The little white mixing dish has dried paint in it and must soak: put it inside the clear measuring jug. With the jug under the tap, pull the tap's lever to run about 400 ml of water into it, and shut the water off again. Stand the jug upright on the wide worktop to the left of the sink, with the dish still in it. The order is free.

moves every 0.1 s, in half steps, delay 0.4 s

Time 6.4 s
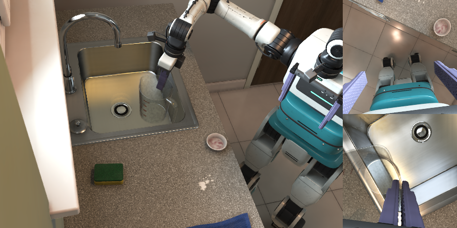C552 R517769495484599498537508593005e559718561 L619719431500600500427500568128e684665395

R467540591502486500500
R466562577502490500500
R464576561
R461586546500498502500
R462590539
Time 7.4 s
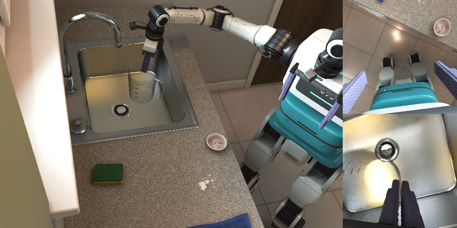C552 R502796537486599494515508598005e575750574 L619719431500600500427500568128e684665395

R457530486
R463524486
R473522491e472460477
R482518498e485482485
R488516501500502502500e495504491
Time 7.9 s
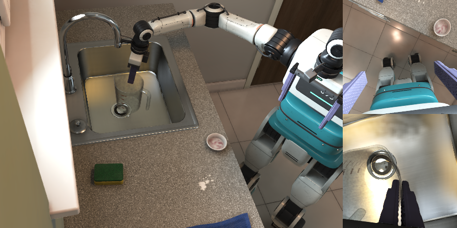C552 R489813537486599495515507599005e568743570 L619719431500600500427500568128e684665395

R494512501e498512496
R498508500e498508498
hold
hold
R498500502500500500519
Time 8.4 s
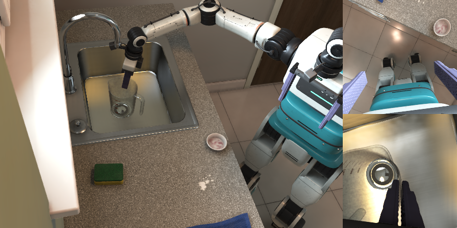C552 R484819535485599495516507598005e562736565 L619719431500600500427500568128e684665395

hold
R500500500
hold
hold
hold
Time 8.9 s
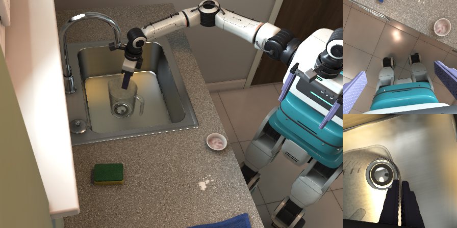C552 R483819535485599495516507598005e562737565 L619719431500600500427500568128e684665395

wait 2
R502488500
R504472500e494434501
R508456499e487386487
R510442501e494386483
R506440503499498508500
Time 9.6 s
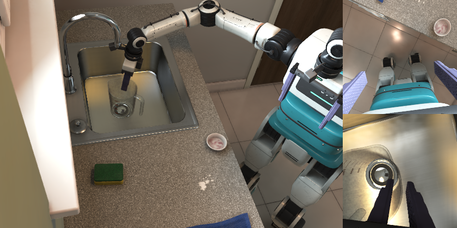C552 R484819535485599495516507598024e562737565 L619719431500600500427500568128e684665395

R497444506496494518500
R495458510496492524500
R491472511495492530500
R487482509495490532500
R487484509495490534500
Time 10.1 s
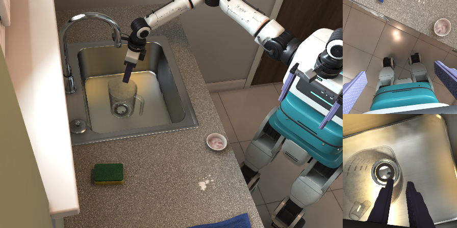C552 R485805536480598495514508599024e562712563 L619719431500600500427500568128e684665395

R487482509495490534500
R485480507497490534500
R482480504497492534500e499454468
R480478502495490534500e476444431
R478476498495488534500e466458420
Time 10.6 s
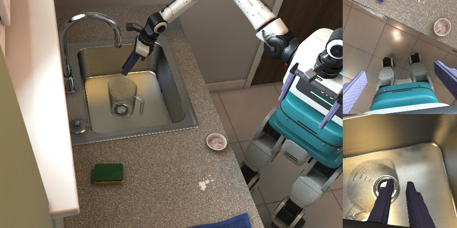C552 R482798538453587487502515599024e571697567 L619719431500600500427500568128e684665395

R470472497495490536508e471486447
R462468494495490536500
R456466494495490536500
R447464491495490536500
R437460486495490534500
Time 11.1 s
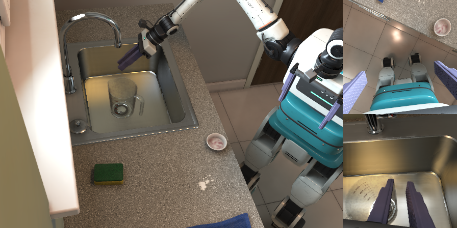C552 R477792539429568479487517598024e569686555 L619719430500600500427500568128e684665395

R427456481495492534500
R420452476495492536500
R418452474495490534500
R418452474497490534500
R428456477497492532500
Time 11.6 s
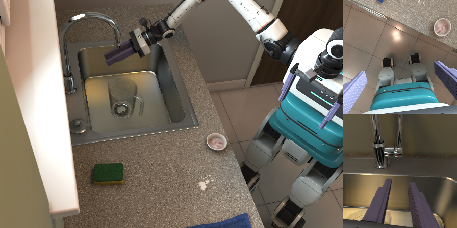C552 R462782536414540468472516595032e565693556 L619719431500600500427500568128e684665395

R440462480495492528500
R447466483496492524500
R459474492496496518500
R472484499499498512500
R486492499
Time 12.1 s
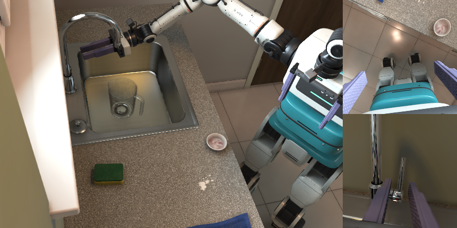C552 R441769530409511460460508591032e561713562 L619719431500600500427500568128e684665395

hold
hold
hold
R488500495
R477500490
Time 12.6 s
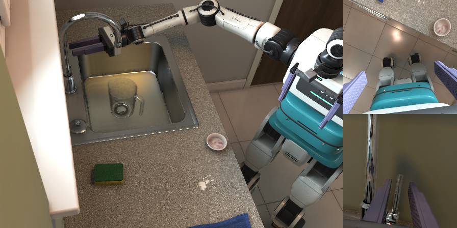C552 R433764528410499456456505590032e563737566 L619719431500600500427500568128e684665395

R466498483
R460498480
R464498480
R471496483
R485496490
hold
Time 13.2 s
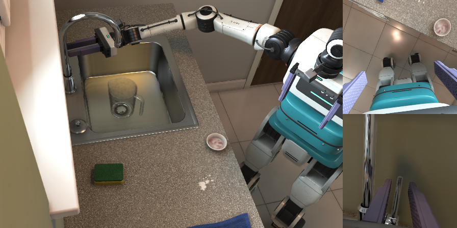C552 R428764526410499456456505590032e561743561 L619719431500600500427500568128e684665395

R500500500
R500500500500500500468
hold
hold
hold
hold
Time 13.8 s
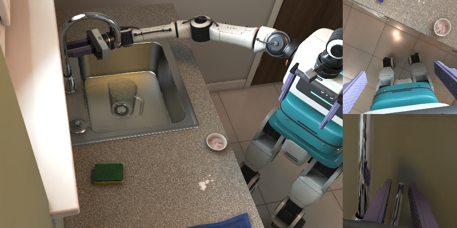C552 R422764523410499456456505590032e556747552 L619719431500600500427500568128e684665395

hold
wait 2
R508500501502500504500
R516498502501498508500
R530500505501496510500
R541502508503494512500
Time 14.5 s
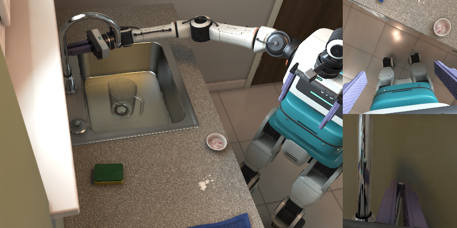C552 R422764523410499456456506590011e556747552 L619719431500600500427500568128e684665395

R547506509505494513500
R548510507503494512500
R546514506503494512500
R546518506503494510500
R544522506503494508500
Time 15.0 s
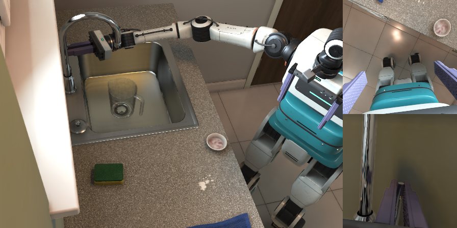C552 R425764523411493455455504589011e558749556 L618719431500600500427500568128e684665395

R542526504503494508500
R538528504503494506500
R534528501504494502500
R526526499502494498500
hold
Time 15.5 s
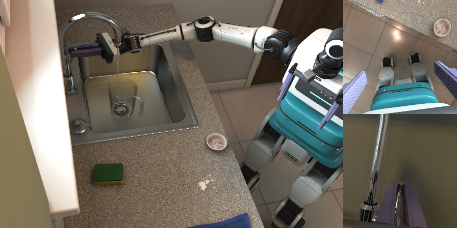C552 R433765525413482453453496588011e562752560 L618719431500600500427500568128e684665395

hold
hold
hold
hold
hold
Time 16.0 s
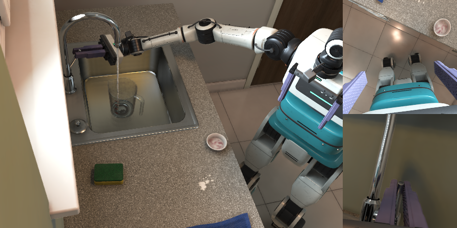C552 R436767526415478452452492588011e563755560 L619719431500600500427500568128e684665395

hold
hold
R522526498500496498500
R526530499502496500500
R528532499502496500500
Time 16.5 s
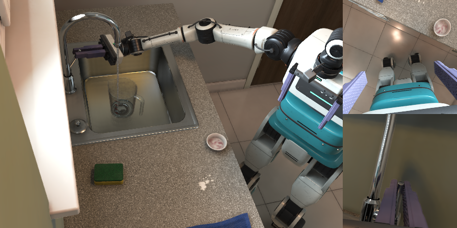C552 R436767526415478452452492588011e563754560 L619719431500600500427500568128e684665395

R526532499502496498500
hold
R518528496500494496500
hold
hold
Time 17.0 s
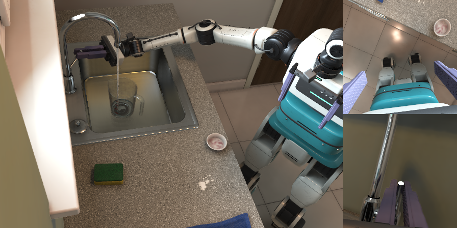C552 R437768527416475452453490588011e564756559 L619719431500600500427500568128e684665395

hold
hold
hold
hold
hold
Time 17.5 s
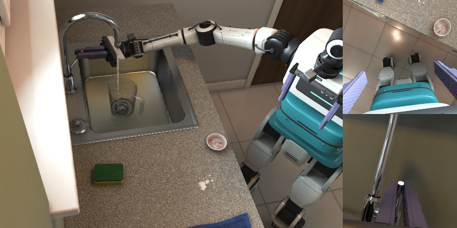C552 R438768527416474452453490588011e564757559 L619719431500600500427500568128e684665395

hold
hold
hold
hold
hold
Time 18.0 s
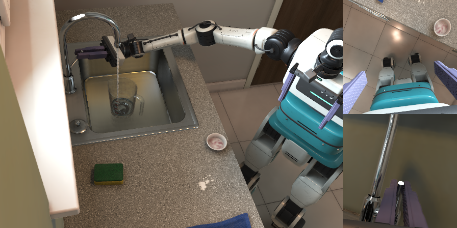C552 R438768527416474452453490588011e564757559 L619719431500600500427500568128e684665395

hold
hold
hold
hold
hold
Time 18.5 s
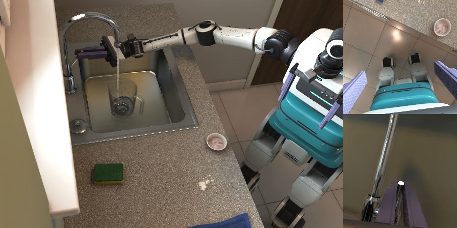C552 R438768527416474452453490588011e564757559 L619719431500600500427500568128e684665395

hold
hold
hold
hold
hold
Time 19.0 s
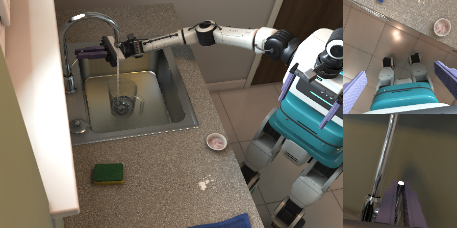C552 R438768527416474452453490588011e564757559 L619719431500600500427500568128e684665395

hold
hold
hold
hold
hold
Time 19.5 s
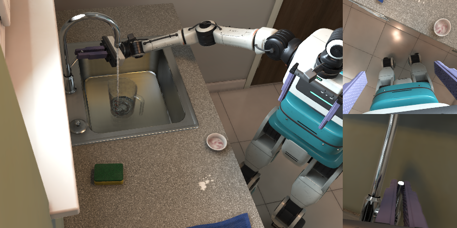C552 R438768527416474452453490588011e564757559 L619719431500600500427500568128e684665395

hold
hold
hold
hold
hold
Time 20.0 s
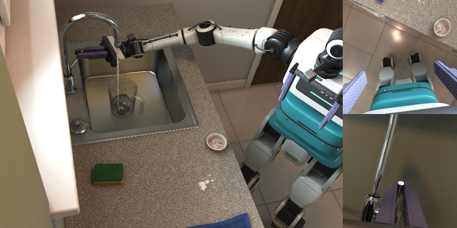C552 R438768527416474452453490588011e564757559 L619719431500600500427500568128e684665395

hold
hold
hold
R515524495501496492500
R503512492499496486500
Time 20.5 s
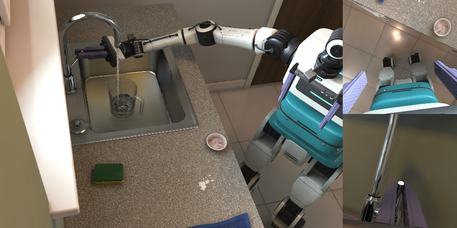C552 R438768527416474452453489588011e564757559 L619719431500600500427500568128e684665395

R489500489498496480500
R475490488496498478500
R463482484494500479500
R453480483494502481500
R453482483494502483500
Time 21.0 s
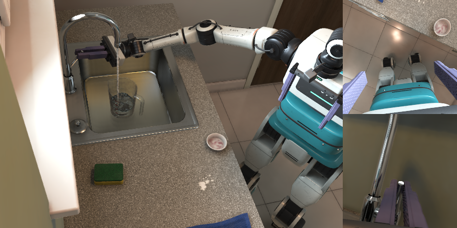C552 R438768527415476452453490588011e564756560 L619719431500600500427500568128e684665395

R455486486493502485500
R457490488493502485500
R457494488493504487500
R459498490495504489500
R459502490495504489500
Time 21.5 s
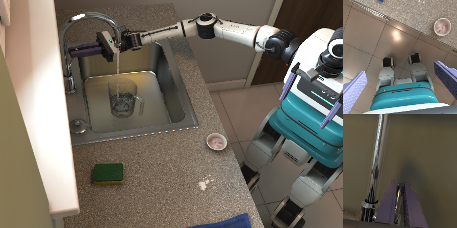C552 R431765525412491454454498589011e561749560 L620718431500600500427500568128e684665395

R461502490497504492500
R467504493497502494500
R471504493498502496500
R476504496
hold
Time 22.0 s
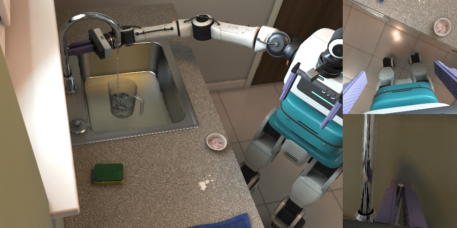C552 R423764523410500456456504590011e556747553 L620718431499600500427500568128e684665395

hold
R496504502498502504519
R506502505497502506500
R508502505500502504500
hold
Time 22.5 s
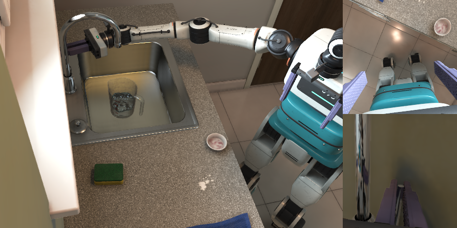C552 R420764522410503456456506589011e553746548 L620718431499600500427500568128e684665395

R506498505500500502500
hold
hold
hold
hold
